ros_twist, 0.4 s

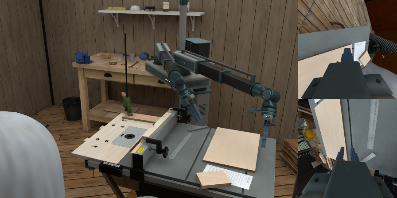R 252 751 111, -32 49 -81, 41 -70 -58, 20. L 116 1106 104, 39 38 -84, 59 59 55, 0. Camera 1074 2027 799, -36 -86 -36, -92 38 0

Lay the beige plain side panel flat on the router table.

right_twist: {linear: {x: 0.001, y: 0.000, z: -0.100}, angular: {x: 0.00, y: 0.00, z: 0.00}}
right_gripper: {position: 0.020}
left_twist: {linear: {x: 0.001, y: 0.001, z: -0.100}, angular: {x: 0.00, y: 0.00, z: 0.00}}
left_gripper: {position: 0.002}
